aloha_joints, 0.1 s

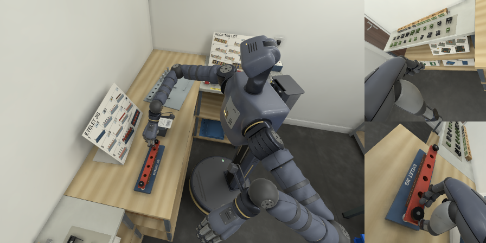R joints 70 43 -86 104 74 -47 -1, 510 -71 81, 0 0 -100, 46 89 0, 27, tips 7 24 124, 23 65 125, 6 67 125, -10 41 65, -22 39 59. L joints 126 111 -89 136 -98 94 -144, 329 443 315, 0 0 -100, -97 -26 0, 96, tips 15 12 123, 21 -106 124, 4 -106 125, -13 -107 122, -28 -104 102. Torso joints 698. Base. Camera 474 560 990, -13 -64 -76, -98 17 2
[2.194, 1.937, -1.562, 2.368, -1.708, 1.638, -2.508, 1.00, 0.015, 0.012, 0.123, 0.021, -0.106, 0.124, 0.004, -0.106, 0.125, -0.013, -0.107, 0.122, -0.028, -0.104, 0.102, 1.224, 0.743, -1.500, 1.814, 1.295, -0.828, -0.020, 0.28, 0.007, 0.024, 0.124, 0.023, 0.065, 0.125, 0.006, 0.067, 0.125, -0.010, 0.041, 0.065, -0.022, 0.039, 0.059, 0.698, 0.000, 0.000, 0.000]

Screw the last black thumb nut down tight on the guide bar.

[2.194, 1.941, -1.562, 2.365, -1.708, 1.636, -2.513, 1.00, 0.015, 0.012, 0.123, 0.021, -0.106, 0.124, 0.004, -0.106, 0.125, -0.013, -0.107, 0.122, -0.028, -0.104, 0.102, 1.215, 0.776, -1.500, 1.859, 1.284, -0.826, -0.005, 0.25, 0.016, 0.028, 0.124, 0.024, 0.066, 0.126, 0.006, 0.067, 0.125, -0.010, 0.041, 0.065, -0.021, 0.040, 0.059, 0.698, 0.000, 0.000, 0.000]
